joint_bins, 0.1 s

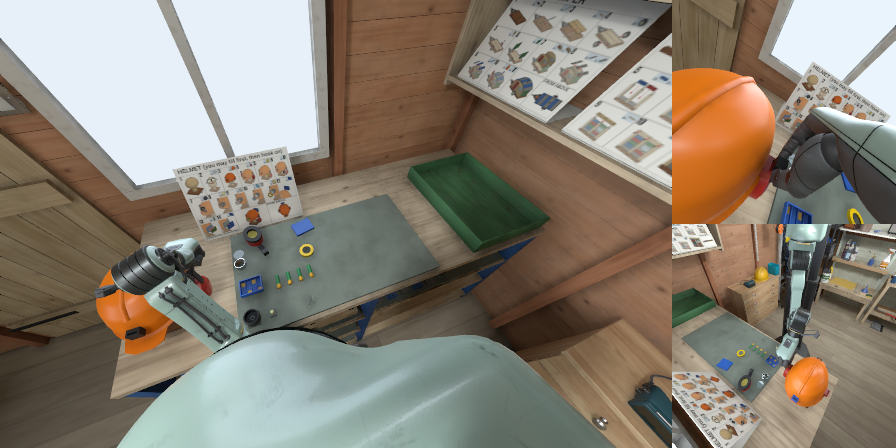R joints -19 18 127 -19 -111 25, 578 128 182, 3 8 -100, 96 -30 1, 6, tips 20 37 148, 21 72 150, 8 52 87, -13 49 78. Torso joints 586. Base. Head -36 52. Camera 91 -44 780, 50 -36 -78, -59 -81 0

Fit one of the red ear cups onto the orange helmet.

128 128 128 128 128 128 0 128 128 128 128 128 128 128 128 127 128 128 128 128 128 128 128 128 128
